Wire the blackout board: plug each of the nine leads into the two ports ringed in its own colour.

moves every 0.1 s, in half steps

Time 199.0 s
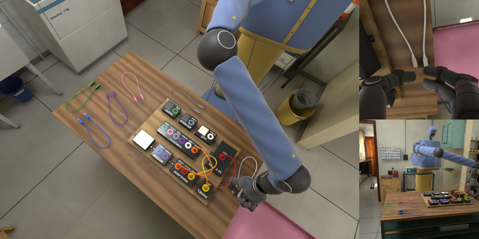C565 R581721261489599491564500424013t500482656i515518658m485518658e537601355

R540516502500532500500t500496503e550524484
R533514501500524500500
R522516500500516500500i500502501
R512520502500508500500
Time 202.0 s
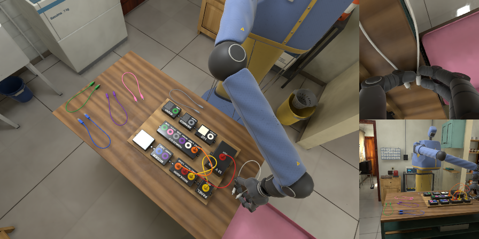C565 R589731261488599493546500411006t500482658i515508659m485514659e546609353

Rt500517490i500490493m500486493
R502502502m500487493
Rt500515491i500488494m500486493
Rt500516491m500485493
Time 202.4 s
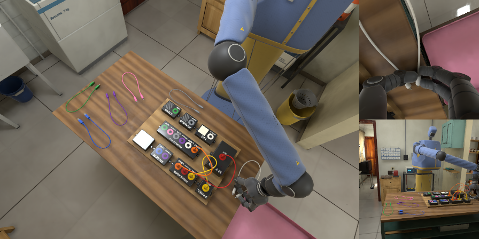C565 R589731261488599493546500411002t500485657i515508658m485512659e545609353

Rt500516490i500488493m500485492
Rt500517490i500487493m500484492
hold
hold
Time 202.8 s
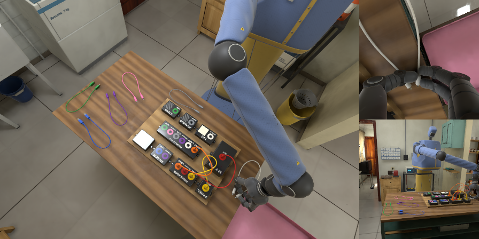C565 R589731261487599493546500411002t500485658i515508659m485512660e546609353

R502486502t500518489i500487492m500483491
R502462502498500500500
R501418504494494499500t500517489i500487493m500484491
R496380509491488494500t500514491i500489494m500486492
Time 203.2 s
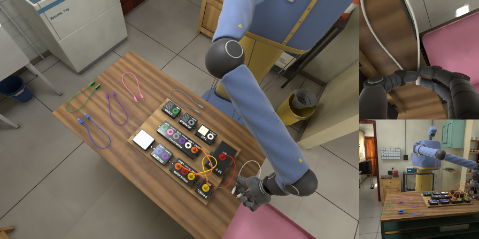C565 R589726261488599492546499411002t500486658i515508659m485512661e541604354

R491356514486488487500e401424535
R484346519482494480500t500516490i500488493m500484492e382426549
R478344520479502473500t500518489i500486492m500483491
R476346518480508467500t500519488m500482490
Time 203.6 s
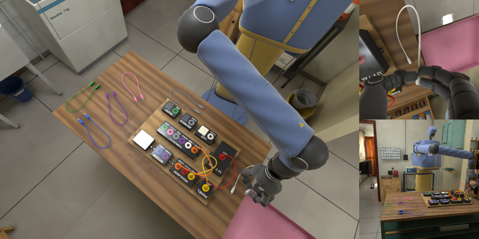C565 R586691264501597477549480416002t500486659i515508660m485512661e516588364

R477350514481510465500i500485491m500482489e382470580
R480342508479512465500t500520487e391472582
R483346505479514465500e407488577
R484350499479516463500e418496573
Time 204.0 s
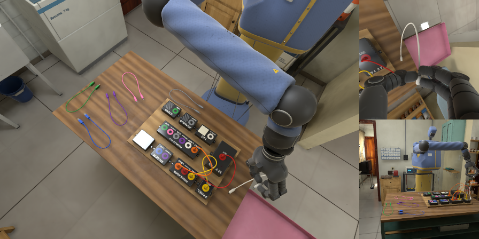C565 R582659266521590461534456417001t500486659i515508660m485512662e493582381

R486378497482516466500e434510562
R485398493484516466500e446516554
R489422494488516469500e458522545
R493434496489514473500e463522541
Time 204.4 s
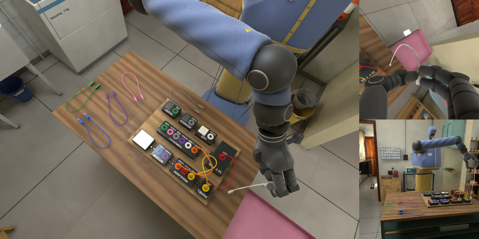C565 R578637265535578448512442420001t500486659i515508660m485512662e482583393

R505438507489508482500
R515436515490500488500
R527444528491494494500
R537454538492490500500t500517489i500486492m500483491
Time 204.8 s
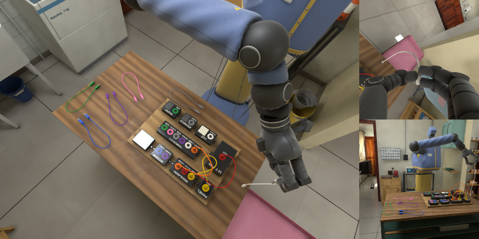C565 R580625267541571443505435424001t500486659i515508660m485512662e477584398

R547472548493488503500t500515491i500489494m500485492
R555488558495486503500e492496511
R562498568497482504500t500516490i500488493m500485491
R565498572497482505500
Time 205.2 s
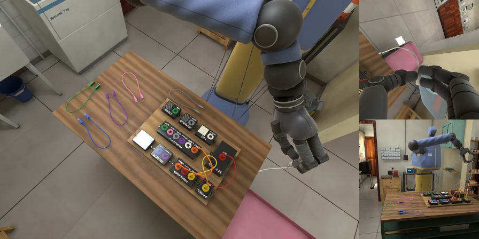C565 R590621277544569443512433427001t500486660i515508661m485512662e476582400

R570500578497480505500t500518488i500486491m500483490
R572498578495480505500t500519487i500485490m500482489e497500504
R571498574497480504500t500520486i500484489m500481488
R569500573497480504500
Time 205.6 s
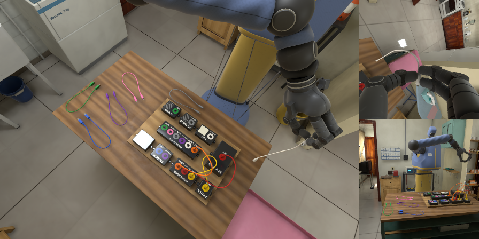C565 R606621295550569448526431433001t500486660i515508661m485512662e476582400

R562516568500482502500
R551536559504486503500t500519487i500485490m500482489
R541566547510488502500i500485491e504528493
R533590537516492501500t500515490i500488492m500485491
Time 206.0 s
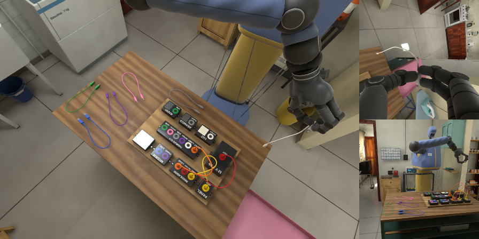C565 R616629308554571455535433435001t500486660i515508661m485512662e478585397

R512604529521498496500
R491610525525506489500
R454600523528516473500t500517489i500487492m500484491e453604572
R427596526531526457500t500515490i500488492m500485491e431618617
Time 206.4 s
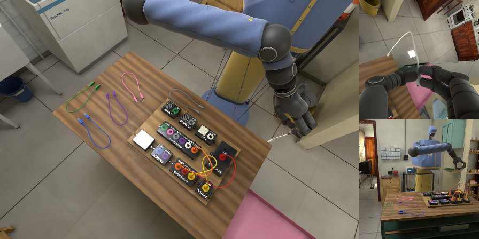C565 R615652314559573465526442422001t500486660i515508661m485512662e474601403

R406586530530530451500t500517489i500487492m500484491
R404572531526530450500t500519487i500485490m500482489
R408570532525530450500t500520486i500484489m500481488e445584660
R407574534522530451500t500519487i500485490m500482489e455570662
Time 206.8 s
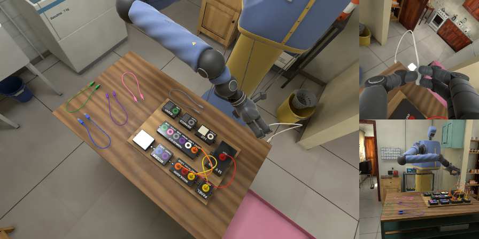C565 R595669320575556464488458410001t500486660i515508661m485512662e461623434

R407572534518528453500t500520486i500484489m500481488e468564655
R407578536517528455500e480564649
R407578536515528456500e488554638
R407580534513526458500e497548624
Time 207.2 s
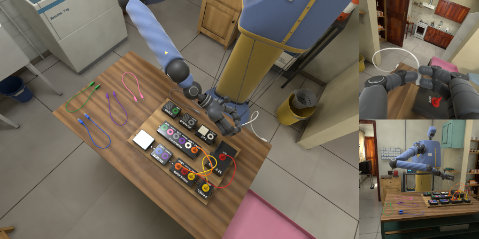C565 R575684327582536454460479411001t500486660i515508661m485512662e456635464

R407584536508526459500e503546613
R406588532505526464500e509542598
R422582523504522472500
R452566505502514482500
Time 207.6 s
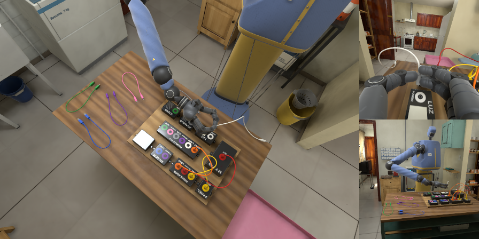C565 R555702334580517442442497419001t500486660i515508661m485512662e457644484

R488548489500508492500
R515528478
R526510481t500519487i500485490m500482489
R521500488t500515490i500488492m500485491
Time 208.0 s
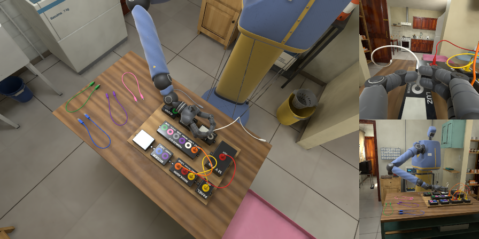C565 R555709330578514439439499421001t500486660i515508661m485512662e460650482

R511496494
hold
hold
hold
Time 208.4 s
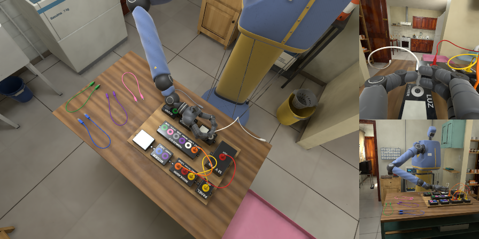C565 R556709330578514439439499421001t500486660i515508661m485512662e460651481

hold
hold
R504496501
hold
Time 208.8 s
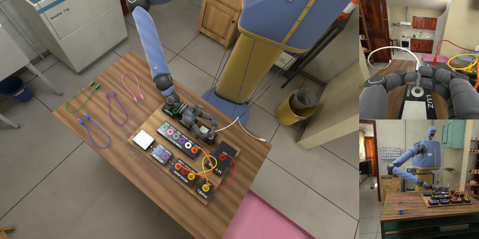C565 R556709330578514439439499421001t500486660i515508661m485512662e460651481

hold
hold
R502500500
R500504502
R499508504502500498500
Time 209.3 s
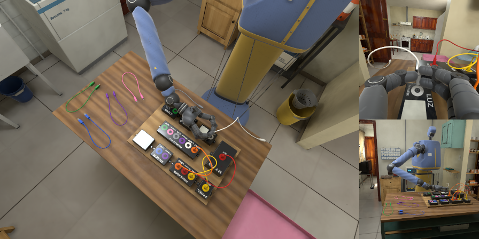C565 R556709329578514439439499421001t500486660i515508661m485512662e460651481

R499508504
R504506503500500500500
R506506499
R507508497
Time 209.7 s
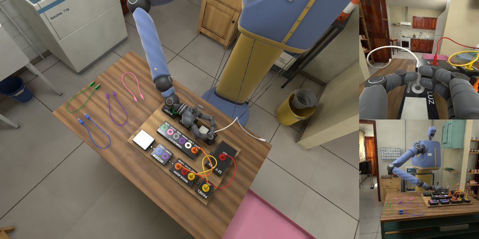C565 R556712330578514439439500421001t500486660i515508661m485512662e461652481

R507508497
R504506501
R502504502
R499508504t500517489i500487492m500484491
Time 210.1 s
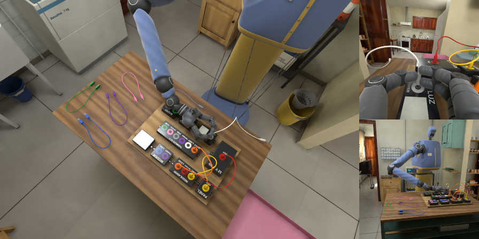C565 R557713329578514439439499421001t500486660i515508661m485512662e461653481

R499512504t500519487i500485490m500482489
R502516502t500520486i500484489m500481488e501500496
R504518503
R504518503
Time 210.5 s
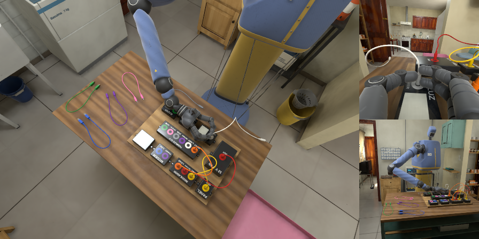C565 R556715330578514439439499421001t500486660i515508661m485512662e461653480

R504516501
R504520501
R504524501
R504528503
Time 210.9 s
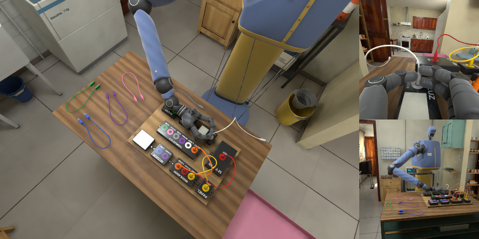C565 R556715329578514439439499421001t500486660i515508661m485512662e462653480

R502500498500500500500
R504498501502500500500
hold
hold
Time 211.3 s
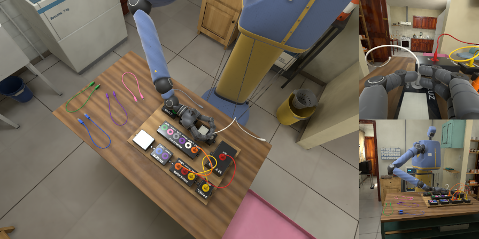C565 R556715329578514440439500421001t500486660i515508661m485511662e462653480

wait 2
Rm500481489
Rt500517488i500487491m500484490
Rt500506494i500499496m500496495
Rt500493500i500511499m500507498
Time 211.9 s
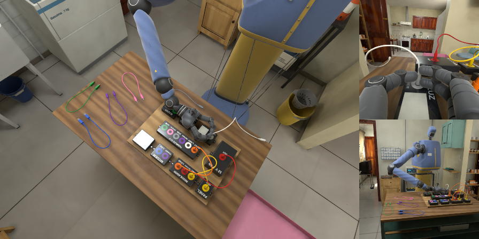C565 R556715329578514439439500421002t500486659i515509660m485512661e462653480

Rt500490501i500515500m500511499
Rt500488502i500515501m500512500
Rt500494500i500508501m500507501
Ri500502500m500502500
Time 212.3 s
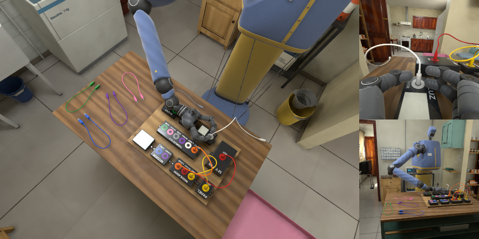C565 R556715329578514439439500421025t500475660i515523660m485523660e462653480

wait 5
R502498502
hold
R494498509
R482496517
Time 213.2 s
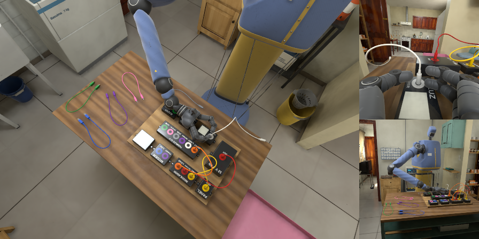C565 R556715330578514439439500421025t500475659i515523660m485523660e462653481

R470490525500500502500
R463482531
R468458528492496511500
R478428520481492523500e473436521
